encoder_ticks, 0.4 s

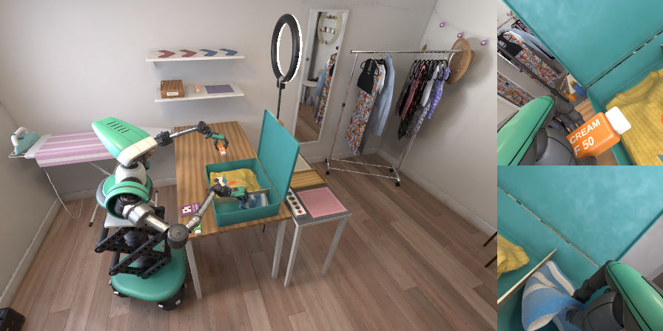R joints 75 42 -66 101 22 -60 60, 674 -126 891, 40 3 -91, 91 6 40, 7, tips 18 31 125, 22 52 126, 9 53 127, -12 46 120, -28 49 109. L joints 84 61 -51 100 60 -76 33, 622 301 1016, 15 0 -99, -99 0 -15, 40, tips 15 -17 125, 22 -71 125, 4 -71 125, -12 -72 122, -27 -88 110. Torso joints 178. Base. Camera 394 -1147 1895, 23 78 -58, 96 -27 2
2899,2531,1292,3196,2295,1370,2730,7,18,31,125,22,52,126,9,53,127,-12,46,120,-28,49,109,3006,2743,1473,3191,2736,1179,2420,40,15,-17,125,22,-71,125,4,-71,125,-12,-72,122,-27,-88,110,178,0,0,2048

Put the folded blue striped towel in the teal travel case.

2878,2541,1288,3234,2321,1318,2738,0,21,74,103,18,27,113,5,39,119,-12,45,120,-28,50,109,3006,2743,1473,3191,2736,1179,2420,25,16,-32,122,21,-63,124,4,-68,124,-12,-70,122,-27,-89,109,179,0,0,2048
